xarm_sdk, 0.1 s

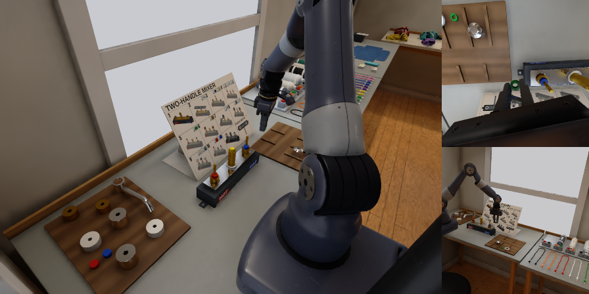R 374 -357 156, 0 0 -100, -23 97 0, 20. Base. Camera 56 388 655, 45 -65 -61, -81 -59 3
arm.set_servo_cartesian([374.0, -356.6, 155.7, -179.9, 0.1, -166.6])
arm.set_gripper_position(153)
base.move(0.0, 0.0, 0.0)

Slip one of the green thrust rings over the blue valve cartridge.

arm.set_servo_cartesian([386.7, -315.2, 171.2, -180.0, 0.0, -173.6])
arm.set_gripper_position(73)
